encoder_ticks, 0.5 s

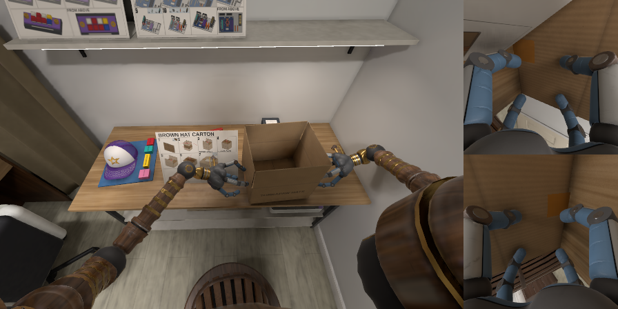R joints 80 65 -108 53 136 -88 103, 537 -547 98, 7 87 -49, -74 -29 -61, 98, tips 0 -58 178, 59 0 179, 0 59 179, -59 0 179. L joints 45 27 -85 91 80 -60 158, 569 -145 97, -6 -87 -49, 68 -39 61, 98, tips 0 58 179, 60 0 179, 0 -59 179, -59 -1 178. Torso joints 449. Base. Camera 112 -18 908, 61 -11 -78, -18 -98 0
2954,2786,822,2646,3593,1043,3218,98,0,-58,178,59,0,179,0,59,179,-59,0,179,2563,2357,1081,3086,2962,1363,3849,98,0,58,179,60,0,179,0,-59,179,-59,-1,178,449,0,0,2048

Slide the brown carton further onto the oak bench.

2952,2790,818,2655,3590,1049,3220,106,0,-66,179,60,0,179,0,60,179,-63,-2,180,2568,2360,1077,3095,2956,1356,3857,115,0,72,180,66,0,179,0,-65,179,-69,4,180,449,0,0,2048
